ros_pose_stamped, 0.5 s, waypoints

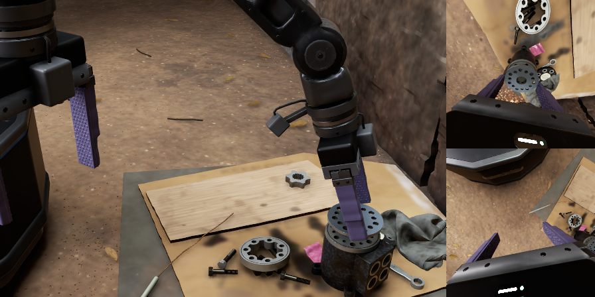R 461 20 299, 0 0 -100, 0 100 0, 110. L 702 369 130, 31 9 -95, -26 97 0, 81. Camera 855 -278 601, -45 74 -50, 85 52 1
right_pose: {position: {x: 0.4611, y: 0.0199, z: 0.2988}, orientation: {x: 0.000, y: -1.000, z: 0.001, w: 0.001}}
right_gripper: {position: 0.1100}
left_pose: {position: {x: 0.7015, y: 0.3689, z: 0.1298}, orientation: {x: -0.129, y: 0.978, z: 0.023, w: 0.164}}
left_gripper: {position: 0.0812}

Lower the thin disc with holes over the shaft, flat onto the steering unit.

right_pose: {position: {x: 0.4611, y: 0.0199, z: 0.2988}, orientation: {x: 0.000, y: -1.000, z: 0.000, w: 0.000}}
left_pose: {position: {x: 0.7021, y: 0.3689, z: 0.1196}, orientation: {x: -0.129, y: 0.978, z: 0.023, w: 0.164}}
left_gripper: {position: 0.0723}
